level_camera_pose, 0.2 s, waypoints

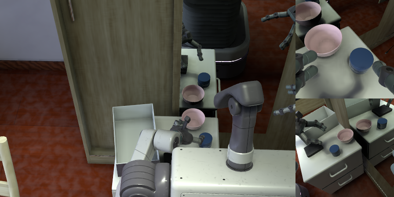R 456 1409 1117, -76 55 34, 50 17 85, 126, tips 0 -75 146, 12 74 147, -12 74 147. L 129 1603 1125, 43 65 63, 79 5 -60, 76, tips 0 47 145, 12 -46 146, -12 -46 146. Camera 1724, -2 78 63, 100 3 0
R614852529424555534550517585126t500500500i500500500m500500500 L532901531543565563579505440076t500500500i500500500m500500500

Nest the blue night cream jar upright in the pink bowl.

L542907532546564562574511433076
